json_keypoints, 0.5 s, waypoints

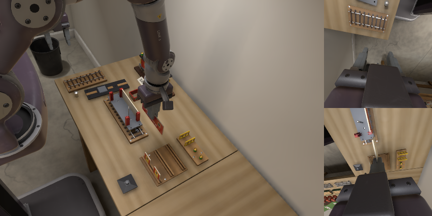R 431 -144 956, 0 0 -100, 100 -1 0, 2. L 285 326 972, 0 -1 -100, -100 1 0, 57. Base. Camera 128 -558 1563, 42 52 -75, 84 -54 10
{"right": {"points": [431.4, -144.1, 1076.4, 420.1, -144.1, 956.4, 441.7, -144.2, 956.3]}, "left": {"points": [285.3, 326.4, 1092.4, 246.4, 325.9, 972.5, 323.7, 325.5, 972.3]}, "base": [0.0, 0.0, 0.000]}

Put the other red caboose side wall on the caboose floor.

{"right": {"points": [377.6, -6.7, 1065.5, 366.7, -6.8, 945.6, 386.7, -7.0, 945.5]}, "left": {"points": [285.2, 326.8, 1092.3, 246.5, 326.3, 972.3, 323.9, 325.8, 972.3]}, "base": [-0.1, 0.0, 0.000]}
